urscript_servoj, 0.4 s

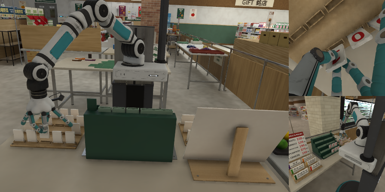R joints 34 50 81 0 48 -34, 581 -346 71, 0 0 -100, 100 1 0, 5, tips 0 -11 146, 104 -34 137, 7 9 147, -6 8 147, -105 -34 136. Torso joints 714. Base. Camera 1388 75 531, -94 1 -34, -1 100 4
servoj([0.5878, 0.8810, 1.4216, 0.0028, 0.8391, -0.5992])
rq_move(246)
set_thumb([0.000, -0.011, 0.146])
set_index([0.104, -0.034, 0.137])
set_middle([0.007, 0.009, 0.147])
set_ring([-0.006, 0.008, 0.147])
set_little([-0.105, -0.034, 0.136])
set_torso([0.714])
set_base([0.000, 0.000, 0.0000])

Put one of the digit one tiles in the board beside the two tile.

servoj([0.5580, 0.6716, 1.5596, 0.0025, 0.9125, -0.5691])
rq_move(255)
set_thumb([0.000, -0.001, 0.141])
set_index([0.094, -0.030, 0.143])
set_middle([0.001, 0.001, 0.142])
set_ring([-0.001, 0.001, 0.142])
set_little([-0.093, -0.031, 0.143])
set_base([0.000, 0.000, 0.0001])
